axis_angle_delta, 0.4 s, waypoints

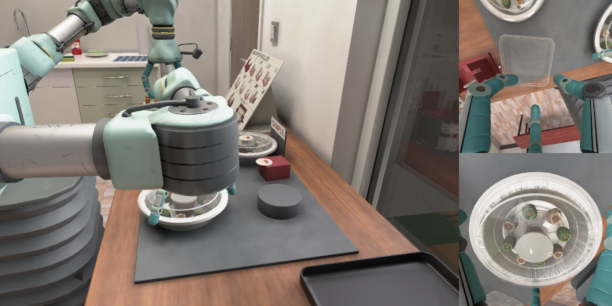R 412 -54 45, 0 0 -100, -98 18 0, 142, tips 0 -107 129, 95 55 129, -94 54 130. L 420 239 207, 0 0 -100, 13 -99 0, 67, tips 0 42 147, 36 -20 146, -36 -21 146. Base. Camera 331 -656 425, 27 87 -41, 96 -29 2

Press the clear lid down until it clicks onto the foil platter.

right position: 0.0 0.0 1.9; thumb: 0.0 -0.2 -0.1; index: 0.1 0.0 -0.1; middle: -0.2 0.1 -0.2
left position: 0.0 0.0 0.0; gripper: 6.8; thumb: 0.0 0.0 0.0; index: 0.0 0.0 0.0; middle: 0.0 0.0 0.0
base: 0.0 0.0 0.0
